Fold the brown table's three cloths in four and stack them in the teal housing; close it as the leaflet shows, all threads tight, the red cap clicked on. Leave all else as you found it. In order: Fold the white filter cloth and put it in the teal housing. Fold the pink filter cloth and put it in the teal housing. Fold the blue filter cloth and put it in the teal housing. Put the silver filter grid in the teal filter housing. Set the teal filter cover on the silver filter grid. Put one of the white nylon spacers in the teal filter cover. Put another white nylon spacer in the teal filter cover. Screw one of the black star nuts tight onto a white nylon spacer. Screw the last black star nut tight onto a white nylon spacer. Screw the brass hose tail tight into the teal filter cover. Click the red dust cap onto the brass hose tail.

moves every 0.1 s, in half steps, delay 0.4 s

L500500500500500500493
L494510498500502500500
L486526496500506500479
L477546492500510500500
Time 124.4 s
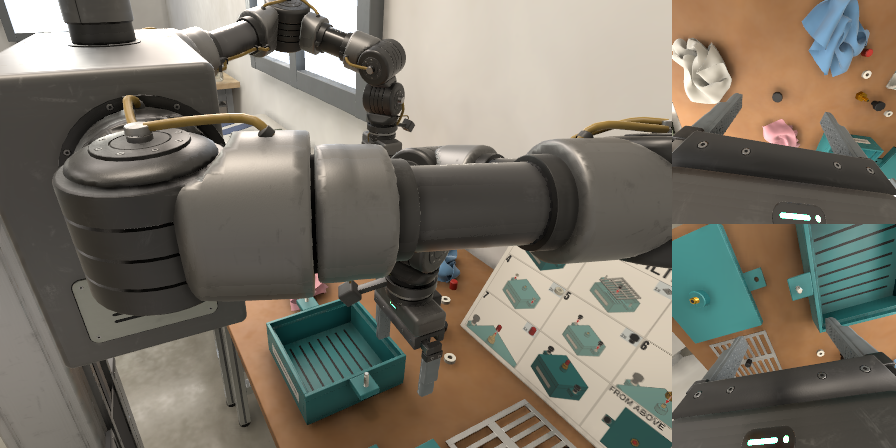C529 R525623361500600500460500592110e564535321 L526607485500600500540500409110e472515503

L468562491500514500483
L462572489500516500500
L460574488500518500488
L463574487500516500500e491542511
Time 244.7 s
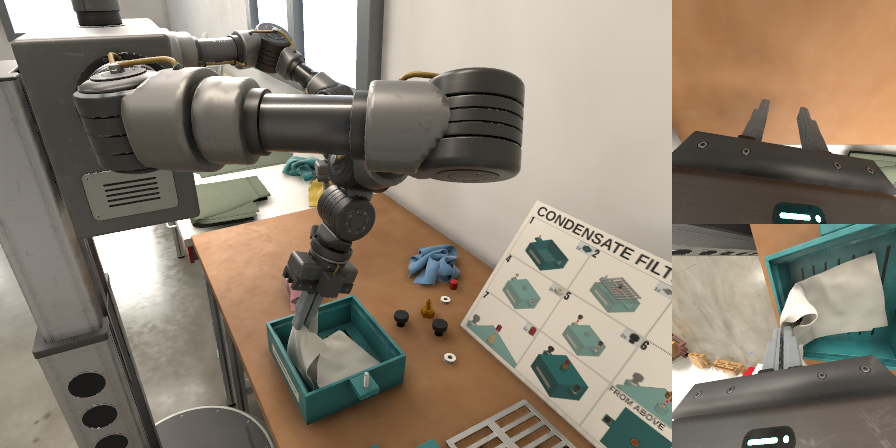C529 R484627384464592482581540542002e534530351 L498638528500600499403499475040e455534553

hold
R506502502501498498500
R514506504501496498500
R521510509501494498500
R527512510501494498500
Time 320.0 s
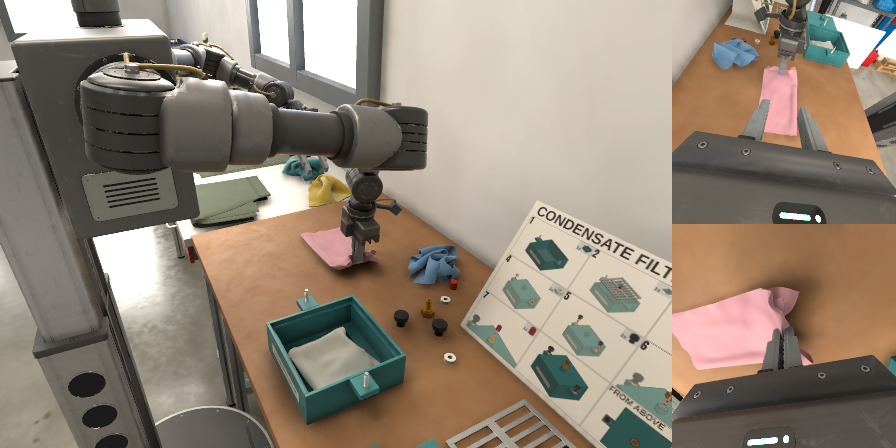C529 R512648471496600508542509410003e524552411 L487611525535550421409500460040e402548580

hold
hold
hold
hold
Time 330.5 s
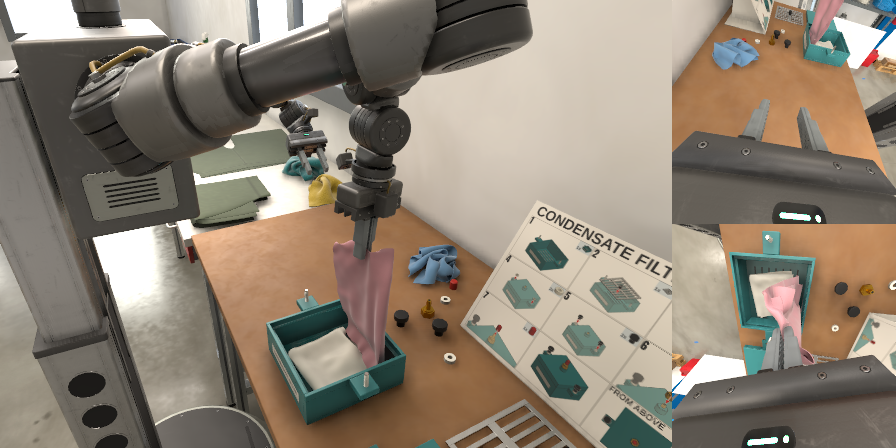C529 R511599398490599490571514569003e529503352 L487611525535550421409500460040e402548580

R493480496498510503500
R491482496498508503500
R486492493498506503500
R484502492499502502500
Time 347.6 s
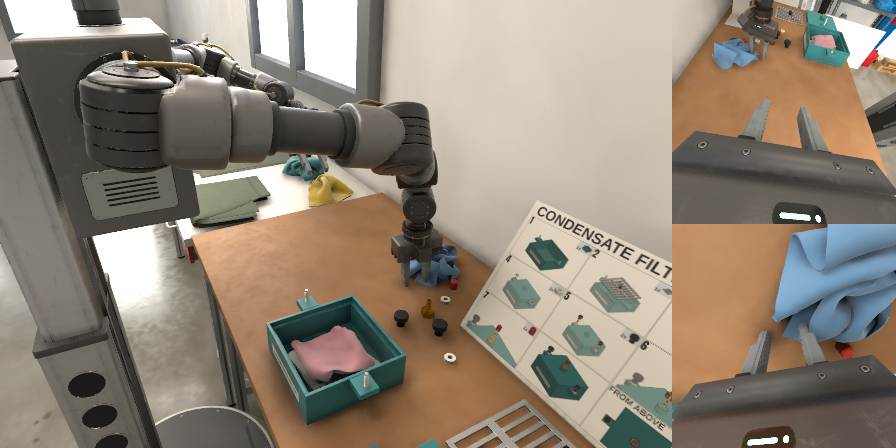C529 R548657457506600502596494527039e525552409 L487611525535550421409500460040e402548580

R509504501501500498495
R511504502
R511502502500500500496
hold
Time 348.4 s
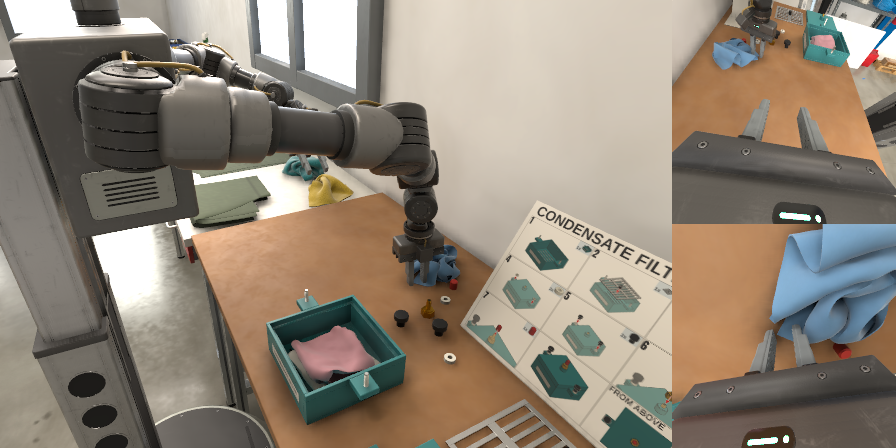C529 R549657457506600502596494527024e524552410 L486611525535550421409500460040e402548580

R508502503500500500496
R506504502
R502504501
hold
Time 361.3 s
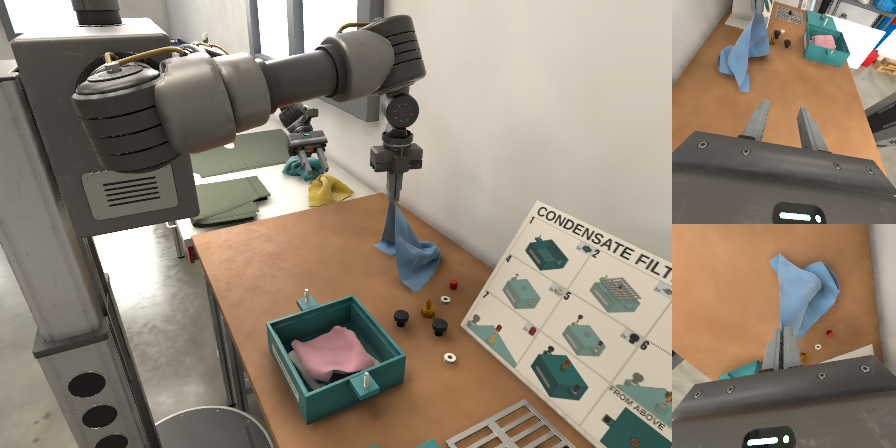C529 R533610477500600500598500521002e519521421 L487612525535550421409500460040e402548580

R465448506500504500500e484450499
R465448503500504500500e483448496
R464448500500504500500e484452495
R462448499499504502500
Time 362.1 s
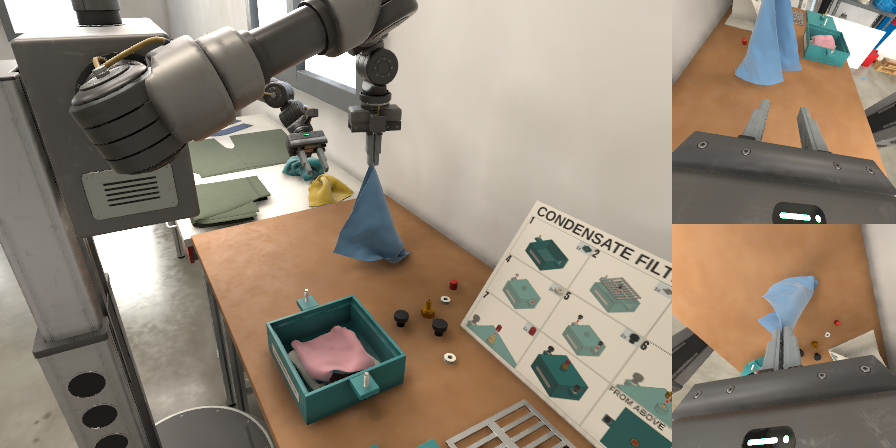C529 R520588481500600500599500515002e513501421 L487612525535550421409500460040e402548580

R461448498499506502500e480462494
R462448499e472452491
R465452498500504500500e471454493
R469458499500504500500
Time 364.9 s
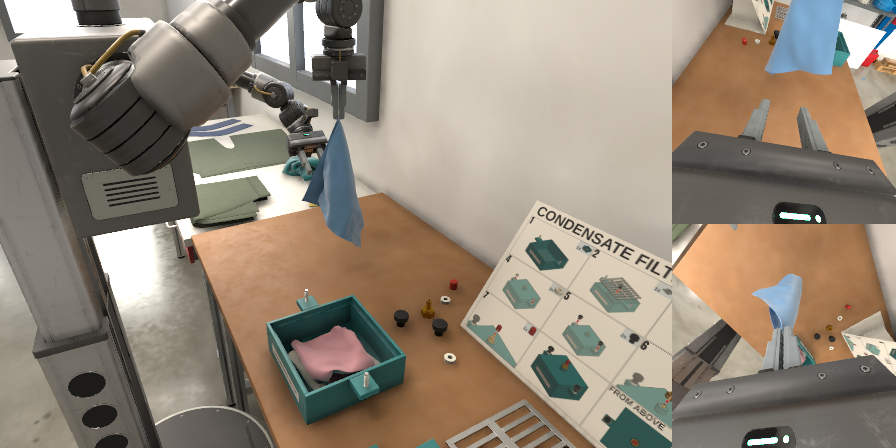C529 R501562480500600500600500507002e502480418 L487611525535550421409500460040e402548580

hold
hold
hold
hold
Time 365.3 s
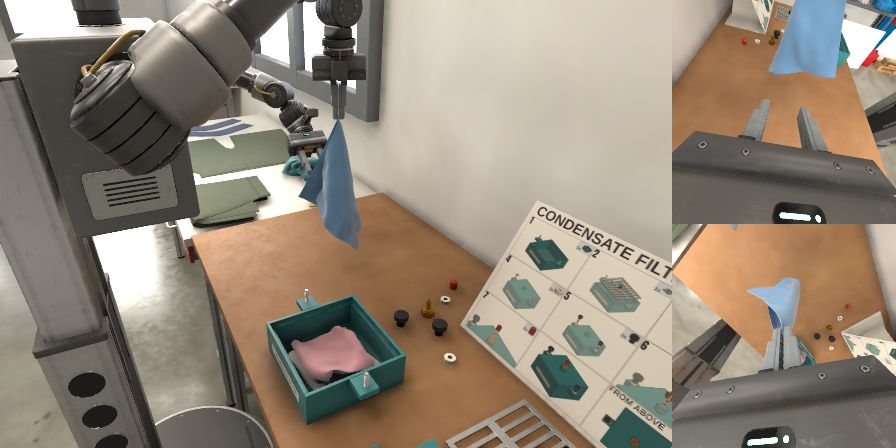C529 R501562480500600500600500507002e502480418 L487611525535550421409500460040e402548580

hold
hold
hold
hold
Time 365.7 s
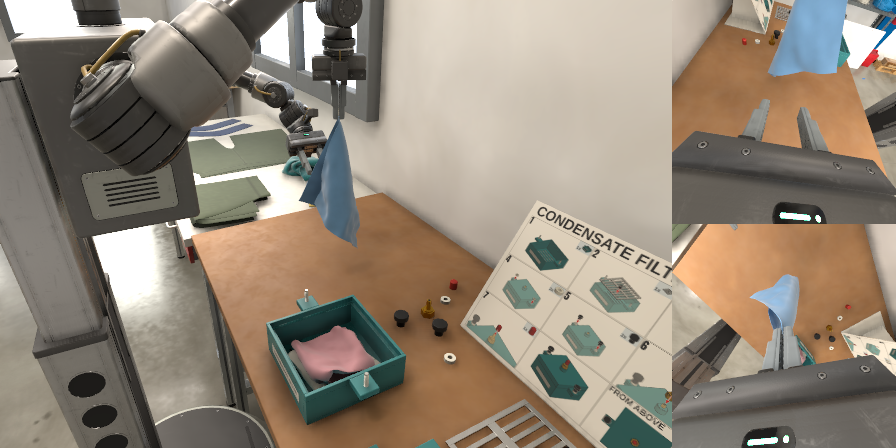C529 R501562480500600500600500507002e502480418 L487611525535550421409500460040e402548580

hold
hold
hold
hold
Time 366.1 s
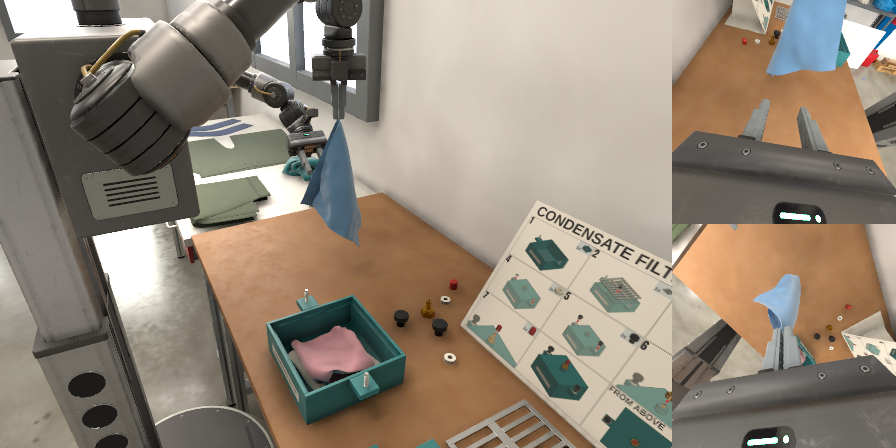C529 R501562480500600500600500507002e502480418 L487611525535550421409500460040e402548580

hold
hold
hold
hold
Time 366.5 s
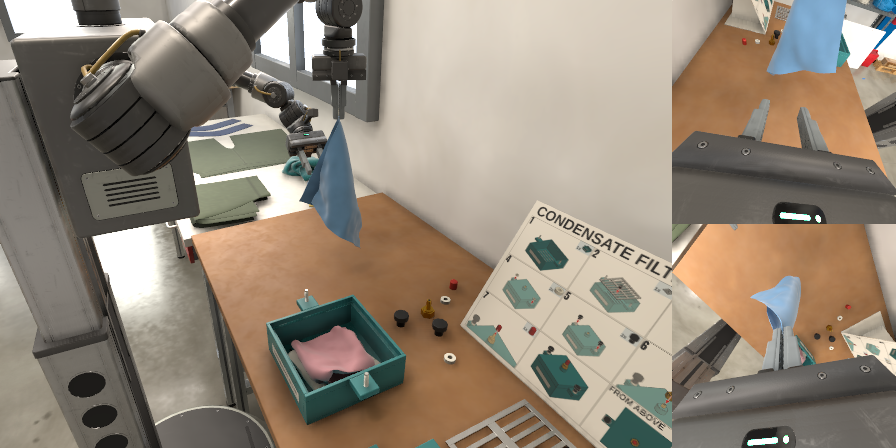C529 R501562480500600500600500507002e502480418 L487611525535550421409500460040e402548580

hold
hold
hold
hold
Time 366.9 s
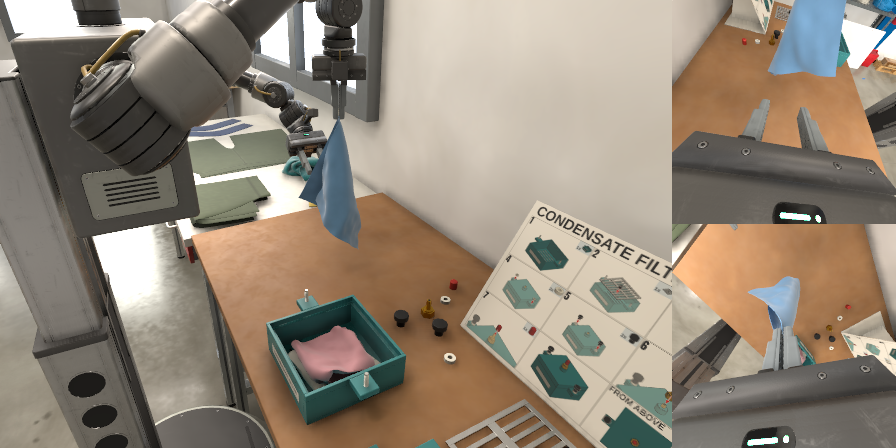C529 R501562480500600500600500507002e502480418 L487611525535550421409500460040e402548580

hold
hold
hold
hold
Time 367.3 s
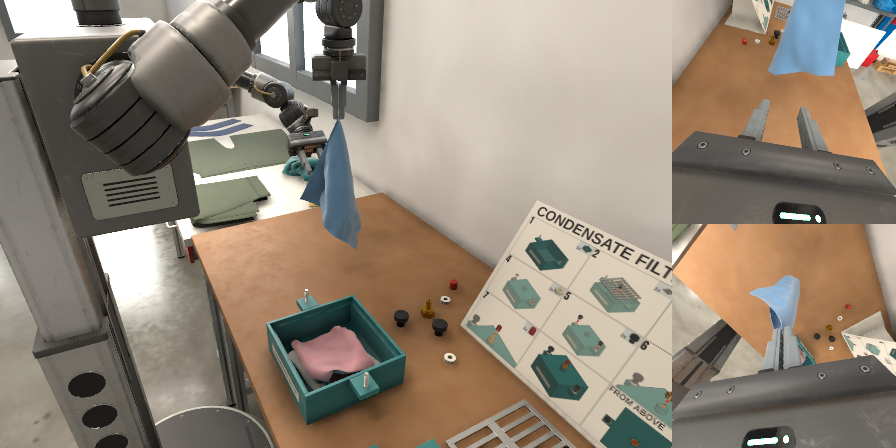C529 R501562480500600500600500507002e502480418 L487611525535550421409500460040e402548580

hold
hold
hold
hold
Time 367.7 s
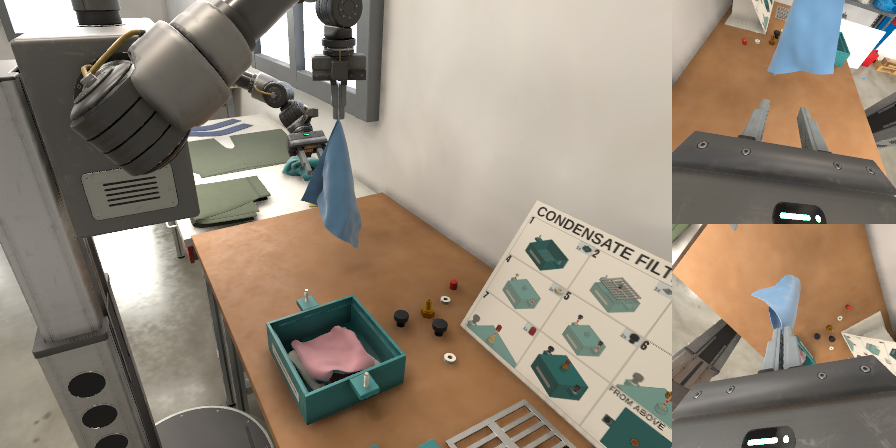C529 R501562480500600500600500507002e502480418 L487611525535550421409500460040e402548580

hold
hold
hold
hold
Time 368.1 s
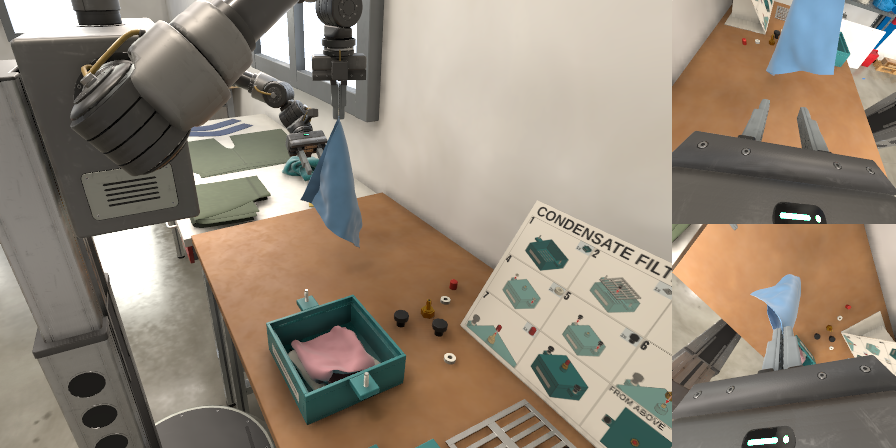C529 R501562480500600500600500507002e502480418 L487611525535550421409500460040e402548580

hold
hold
hold
hold
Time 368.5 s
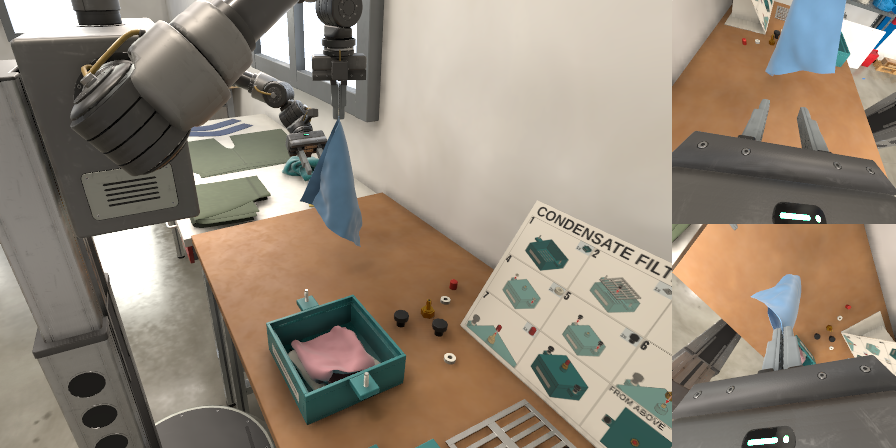C529 R501562480500600500600500507002e502480418 L487611525535550421409500460040e402548580

hold
hold
hold
hold
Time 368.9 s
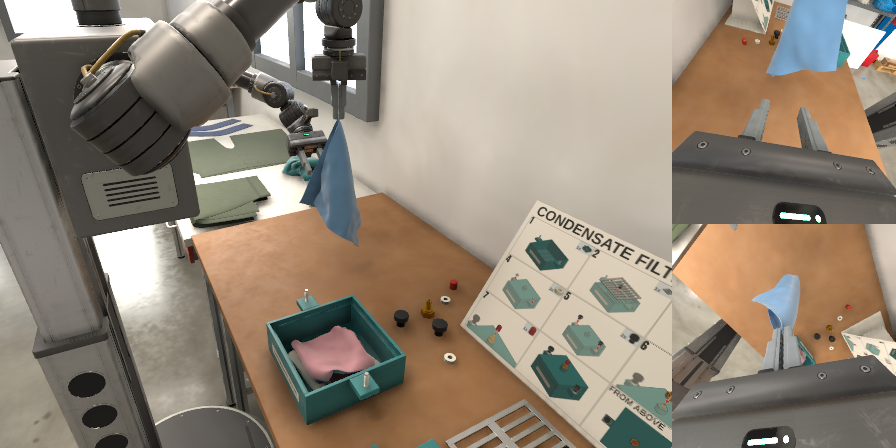C529 R501562480500600500600500507002e502480418 L487611525535550421409500460040e402548580

hold
hold
hold
hold
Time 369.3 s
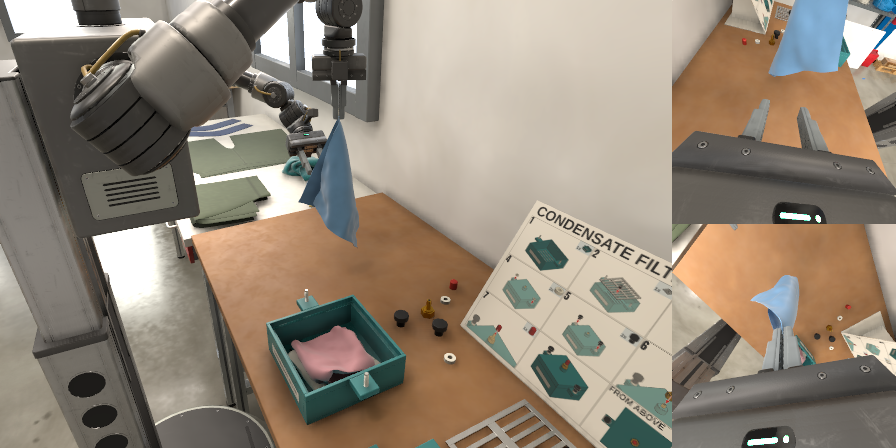C529 R501562480500600500600500507002e502480418 L487611525535550421409500460040e402548580

hold
hold
hold
hold
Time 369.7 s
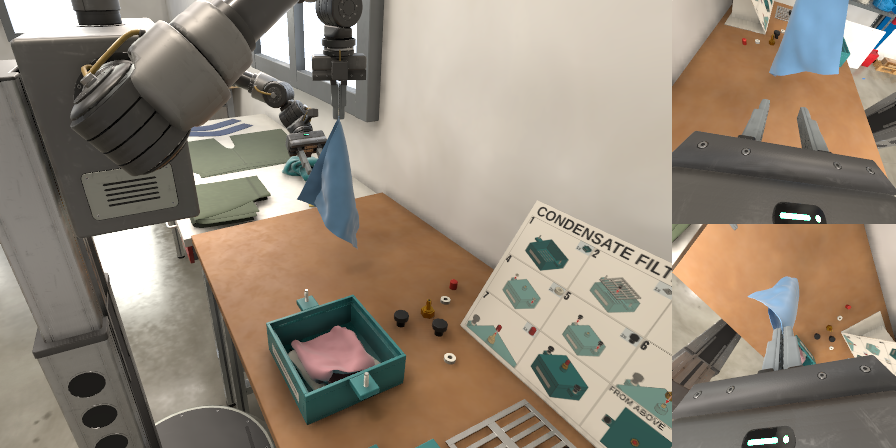C529 R501562480500600500600500507002e502480418 L487611525535550421409500460040e402548580

hold
hold
hold
hold
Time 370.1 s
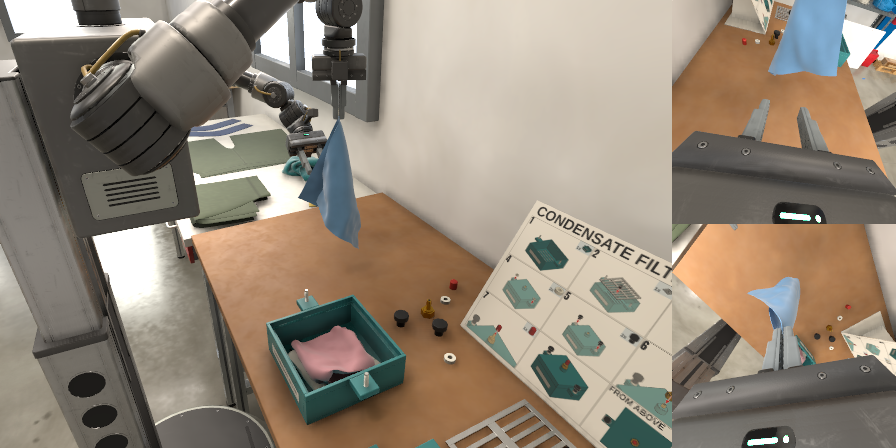C529 R501562480500600500600500507002e502480418 L487611525535550421409500460040e402548580

hold
hold
hold
hold
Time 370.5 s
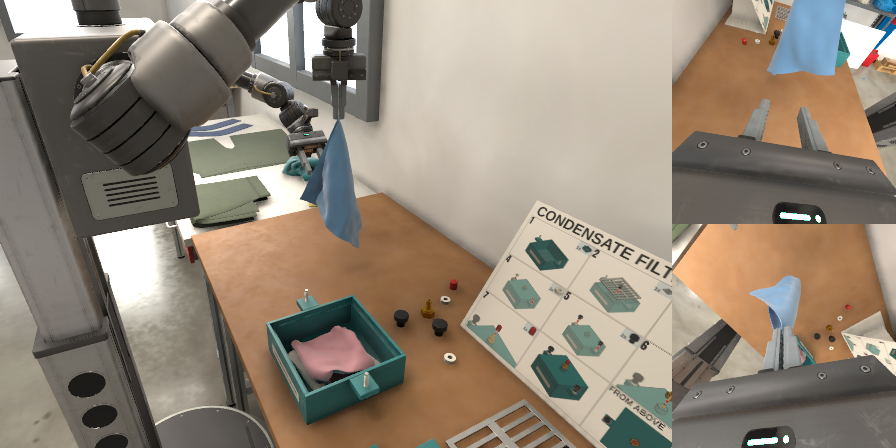C529 R501562480500600500600500507002e502480418 L487611525535550421409500460040e402548580

hold
R500500500500508500500 L499498497500498500500
R500500500500514500500 L500498493500496500500
R500500500500520500500 L501496491498494499500
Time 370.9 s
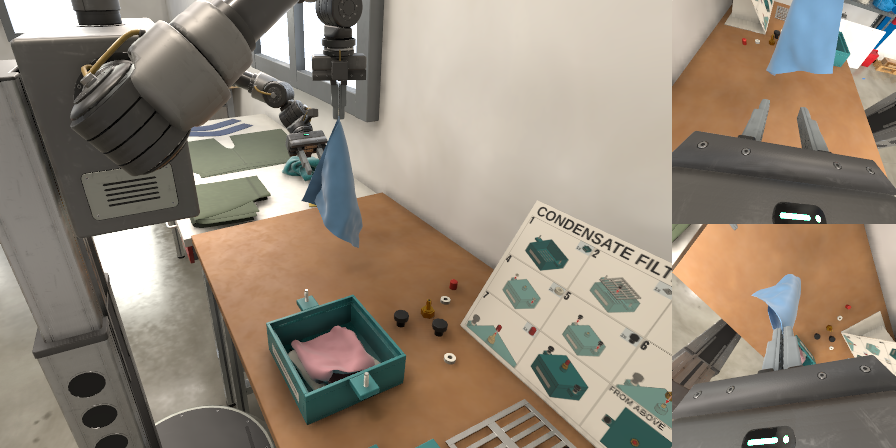C529 R501562480500600500600500507002e502480418 L487611525535550421409500460040e402548580

R501500498500524500500e498496499 L501496488497492498500
R501500498500528500500e492490497 L499496490497490498500
R498498499500528500500 L498496489497490498500
R498498499500528500500 L499496487497490498500
R498500499500528500500 L501496488498490499500
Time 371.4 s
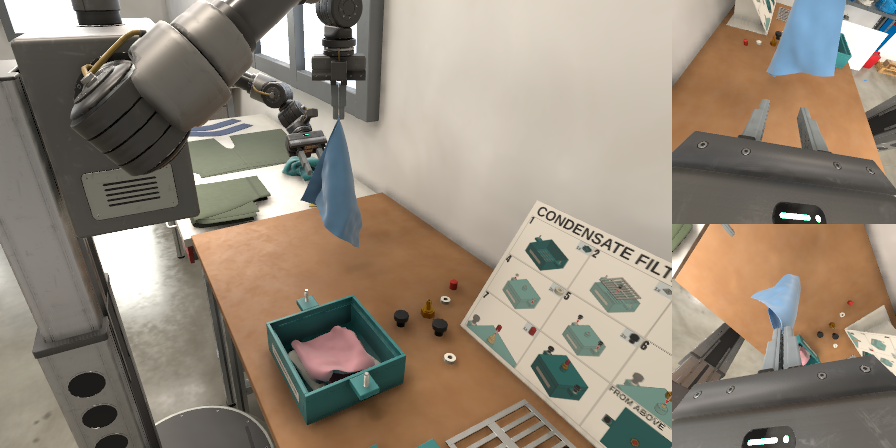C529 R501562480500600500600500499002e503480418 L487611524537550421409500457040e401548580

R500500500500528500500 L502496489498490499500
R500500500500528500500 L501496488497492498500
R500500500500528500500 L499496487497492498500
R500500500500528500500e498496499 L499496487497490498500
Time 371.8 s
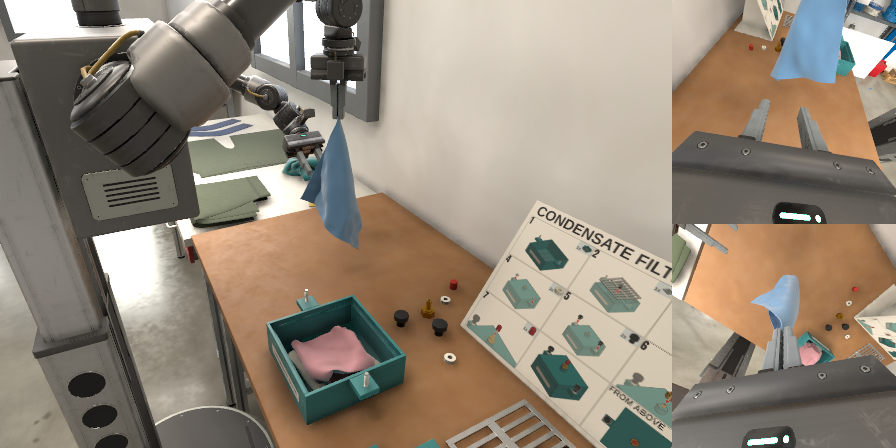C529 R501562480500600500598500480002e502480418 L487610521543547423413500452040e397550580

R501500498500528500500e492488497 L501496488497490498500
R499498497500528500500 L501496488498490499500
R498500499500528500500 L501496488499490497500
R500500500500526500500 L501496488498492496500
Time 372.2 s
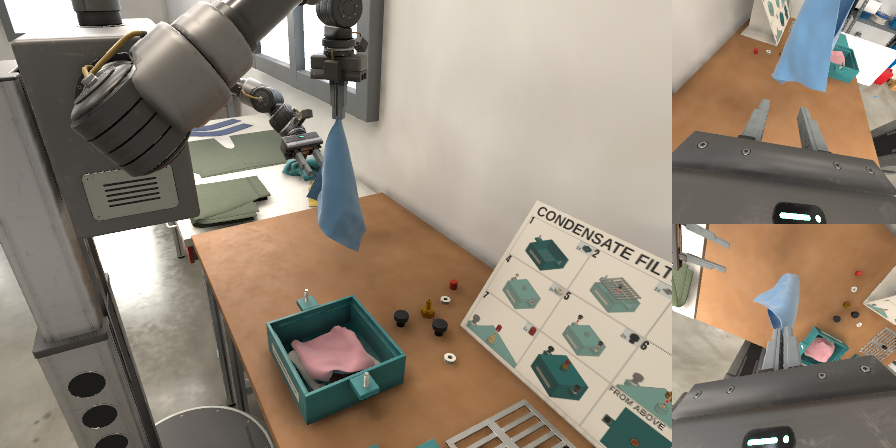C529 R501562480500600500592500461002e503481418 L487610519548545425416500446040e394551580

R500500500500528500500 L499496490497492498500
R500500500500528500500 L499496490497490498500
R500500500500528500500e497496501 L501496488497490498500
R501500498500528500500e491488499 L499496487498490499500
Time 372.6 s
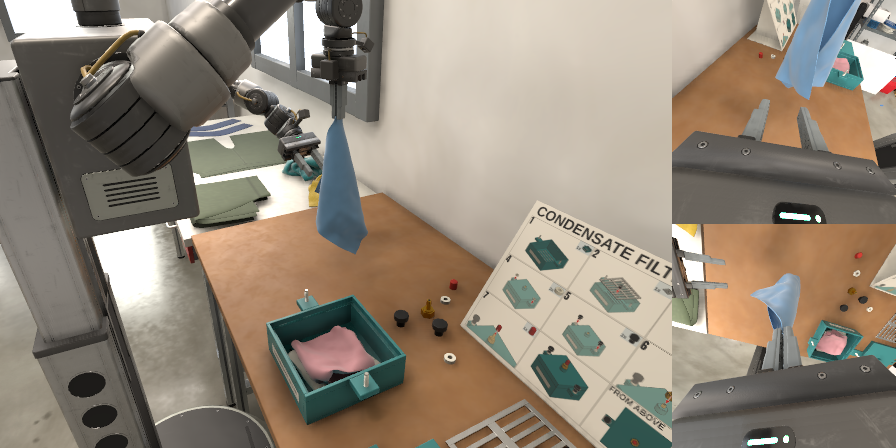C529 R501562480500600500583500444002e502480418 L487609517554544428420500440040e392552580

R499498497500526500500 L499496490498492499500
R498498499500522500500 L499496490498492499500
R500500500500518500500 L500498493498494499500
R502500501500514500500 L502498494498496499500
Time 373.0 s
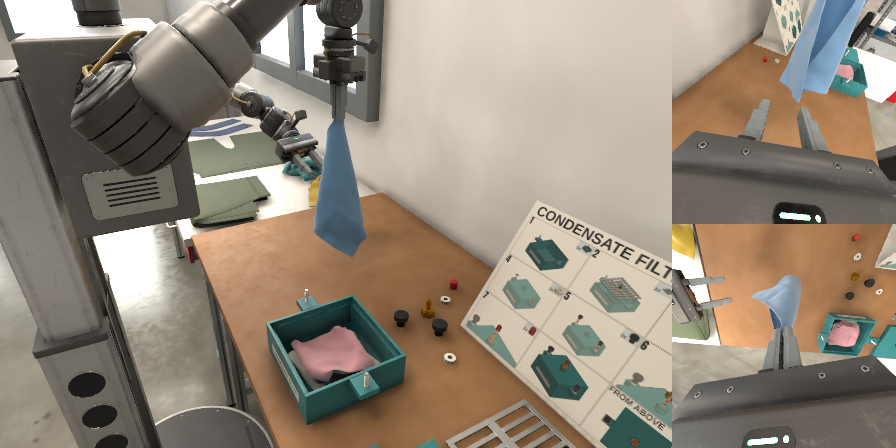C529 R501562480500600500570500429002e503481418 L487608515559541430424500435040e390553580

hold
hold
hold
L498500499
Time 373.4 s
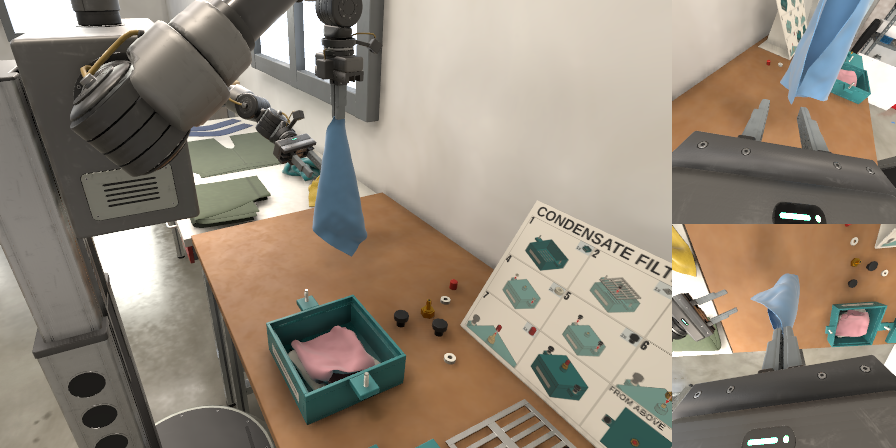C529 R501562480500600500558500418002e502480418 L487608513563540433427500431040e388554580

hold
hold
hold
hold
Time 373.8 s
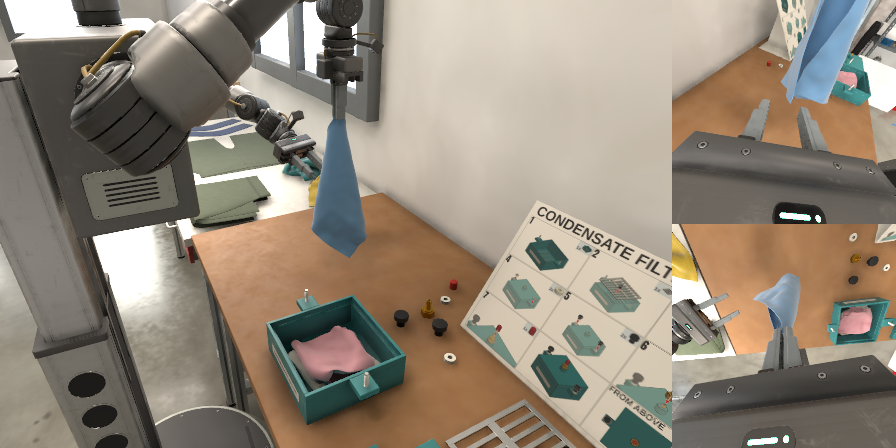C529 R501562480500600500555500417002e502480418 L487607512563540433428500431040e388554580

hold
hold
hold
hold
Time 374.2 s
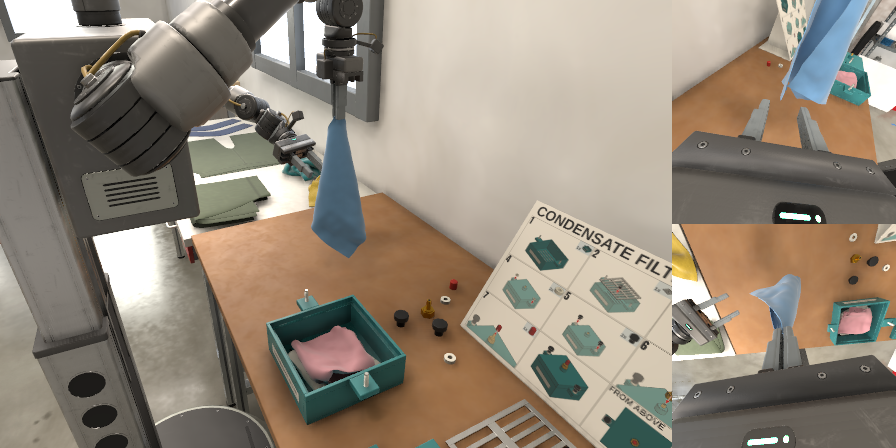C529 R501562480500600500555500417002e502480418 L487608512563539433428500431040e388554580

hold
hold
hold
hold
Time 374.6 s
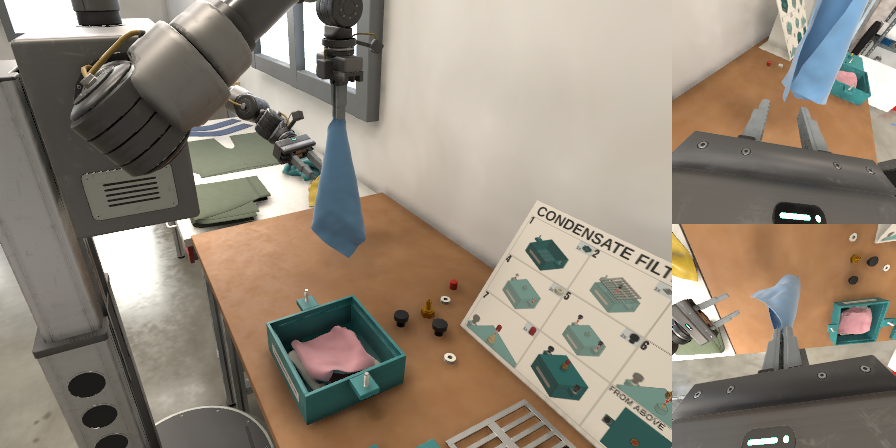C529 R501562480500600500555500417002e502480418 L487608512563540433428500431040e388554580

hold
hold
hold
hold
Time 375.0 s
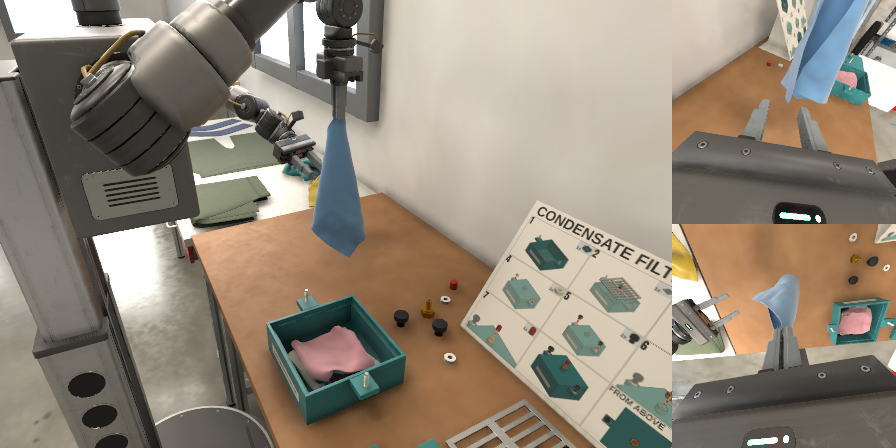C529 R501562480500600500555500417002e502480418 L487608512563540433428500431040e388554580

hold
hold
hold
hold
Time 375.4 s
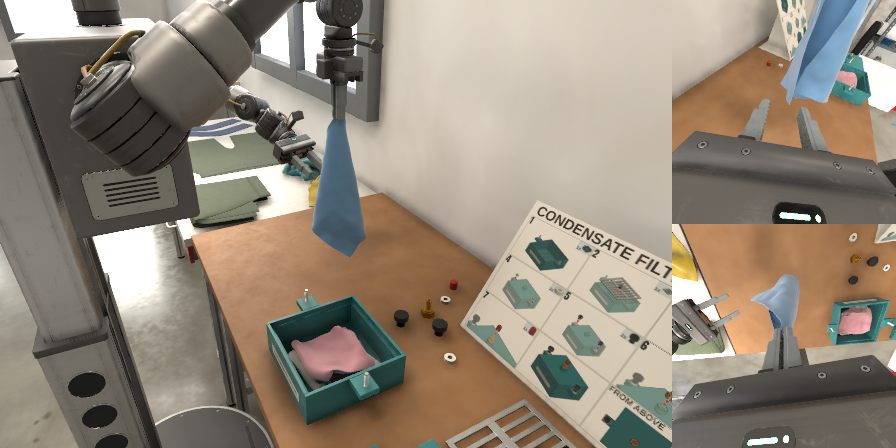C529 R501562480500600500555500417002e502480418 L487608512563540433428500431040e388554580

hold
hold
hold
hold
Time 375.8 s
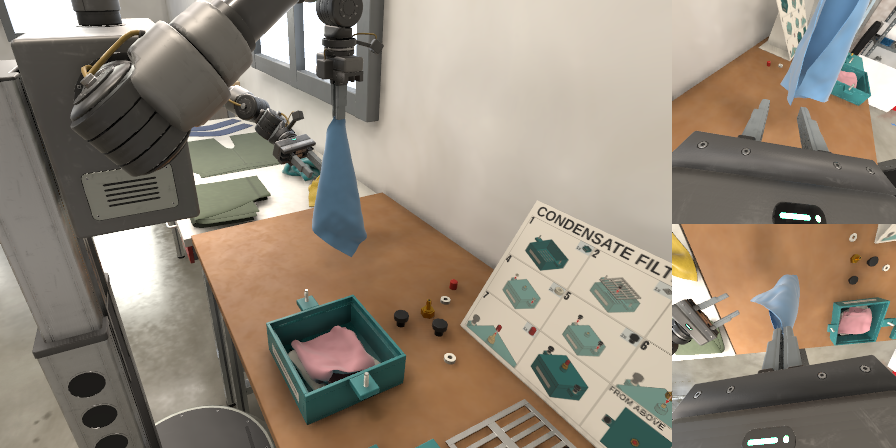C529 R501562480500600500555500417002e502480418 L487608512563540433428500431040e388554580

hold
hold
hold
hold
